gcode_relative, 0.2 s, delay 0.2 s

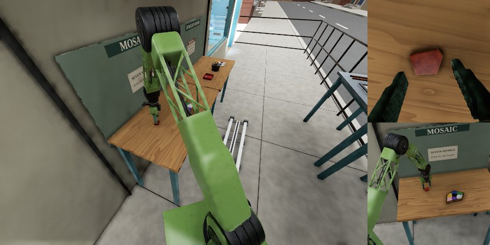R 827 192 894, 0 0 -100, 97 -23 0, 65. Base. Head -14 44. Camera 20 175 1610, 70 -17 -70, -24 -97 0

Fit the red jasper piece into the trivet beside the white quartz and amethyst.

G91 G1 X-0.7 Y0.7 Z-10.6 A0.0 B0.0 C-0.2 S64.8
